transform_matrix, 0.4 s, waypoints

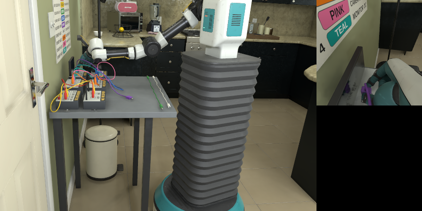R 613 -539 931, 56 -20 -80, -38 -92 -4, 0, tips 14 37 124, 17 58 126, 6 45 63, -10 43 56, -22 42 51. Base. Camera 943 1206 1338, -43 -84 -34, -90 44 6
matrix: 0.732 -0.385 0.562 0.613 -0.330 -0.922 -0.202 -0.539 0.596 -0.037 -0.802 0.931; gripper: 0.000; thumb: 0.014 0.037 0.124; index: 0.017 0.058 0.126; middle: 0.006 0.045 0.063; ring: -0.010 0.043 0.056; little: -0.022 0.042 0.051
base: 0.000 0.000 0.000

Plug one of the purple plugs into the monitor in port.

matrix: 0.731 -0.385 0.563 0.612 -0.331 -0.922 -0.201 -0.538 0.596 -0.039 -0.802 0.923; thumb: 0.018 0.063 0.113; index: 0.021 0.031 0.113; ring: -0.011 0.043 0.056; little: -0.021 0.041 0.052
base: 0.000 -0.001 0.001
